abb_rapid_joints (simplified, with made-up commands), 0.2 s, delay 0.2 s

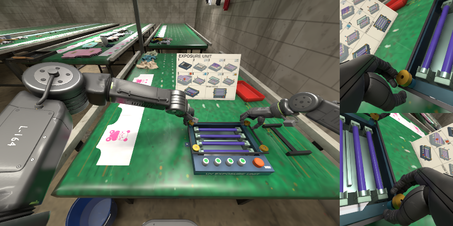R joints 86 81 -87 98 109 -57 -34, 499 -373 72, 0 0 -100, 71 71 0, 31, tips 14 19 105, 20 60 105, 6 65 106, -8 34 55, -18 33 50. L joints 108 12 -112 99 69 -48 65, 515 -84 71, 1 0 -100, -82 57 -1, 18, tips 14 -29 102, 18 -62 106, 5 -56 104, -8 -34 53, -18 -33 48. Torso joints 598. Base. Head 0 42. Camera 138 0 475, 74 0 -67, 0 -100 0
T_ROB_R: MoveAbsJ [85.9,80.7,-86.9,97.8,108.9,-56.8,-34.1], v10, fine, tool0;
T_ROB_R: g_MoveTo 31.0;
T_ROB_R: Set_thumb [13.9,19.1,104.6];
T_ROB_R: Set_index [20.2,60.3,105.4];
T_ROB_R: Set_middle [6.0,65.1,106.0];
T_ROB_R: Set_ring [-8.2,33.6,55.3];
T_ROB_R: Set_little [-18.1,32.8,49.9];
T_ROB_L: MoveAbsJ [107.6,12.3,-112.0,98.8,69.2,-48.4,64.9], v10, fine, tool0;
T_ROB_L: g_MoveTo 17.8;
T_ROB_L: Set_thumb [13.9,-28.8,102.2];
T_ROB_L: Set_index [17.9,-62.3,105.6];
T_ROB_L: Set_middle [5.4,-56.0,103.6];
T_ROB_L: Set_ring [-8.2,-33.8,53.0];
T_ROB_L: Set_little [-17.6,-32.8,48.2];
Set_torso [598.1];
Set_base [0.0,0.0,0.0];
Set_head [0.0,41.9];

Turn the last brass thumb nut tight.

T_ROB_R: MoveAbsJ [85.6,73.7,-85.9,88.0,109.8,-58.5,-36.9], v200, fine, tool0;
T_ROB_R: g_MoveTo 29.3;
T_ROB_R: Set_thumb [12.9,18.2,104.6];
T_ROB_R: Set_middle [4.8,59.5,105.0];
T_ROB_R: Set_ring [-8.2,33.8,55.3];
T_ROB_R: Set_little [-17.9,32.8,50.0];
T_ROB_L: MoveAbsJ [105.9,5.7,-110.1,92.0,71.2,-49.5,63.6], v150, fine, tool0;
T_ROB_L: g_MoveTo 29.3;
T_ROB_L: Set_thumb [12.8,-18.1,104.1];
T_ROB_L: Set_index [20.7,-59.3,104.6];
T_ROB_L: Set_middle [5.3,-60.4,105.7];
T_ROB_L: Set_ring [-8.3,-34.0,55.2];
T_ROB_L: Set_little [-17.7,-32.8,50.1];
Set_base [-0.2,-0.2,-0.1];
Set_head [-0.1,41.9];
